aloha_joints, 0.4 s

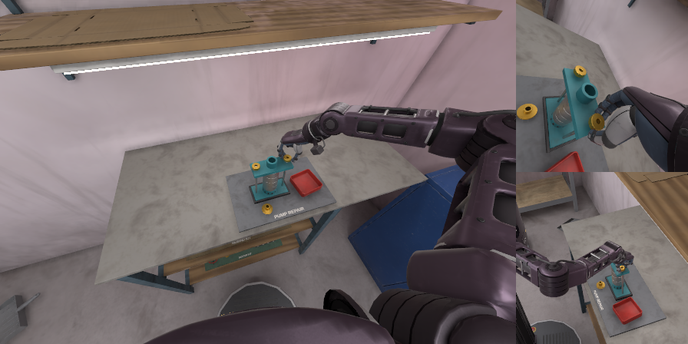R joints 101 56 -114 103 98 -38 -8, 512 -161 1094, 0 -1 -100, 63 78 -1, 25, tips 14 20 104, 21 58 106, 6 57 106, -8 34 48, -18 34 43. Torso joints 804. Base. Head -7 52. Camera 126 -11 1519, 62 -7 -78, -12 -99 0
[1.770, 0.970, -1.992, 1.800, 1.706, -0.662, -0.141, 0.31, 0.014, 0.020, 0.104, 0.021, 0.058, 0.106, 0.006, 0.057, 0.106, -0.008, 0.034, 0.048, -0.018, 0.034, 0.043, 0.804, 0.000, 0.000, 0.000, -0.122, 0.900]

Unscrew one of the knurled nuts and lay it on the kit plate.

[1.833, 0.922, -2.066, 2.010, 0.999, -0.873, 1.113, 0.36, 0.014, 0.017, 0.104, 0.021, 0.059, 0.105, 0.006, 0.060, 0.106, -0.009, 0.035, 0.048, -0.018, 0.034, 0.043, 0.804, 0.000, 0.000, 0.000, -0.122, 0.901]
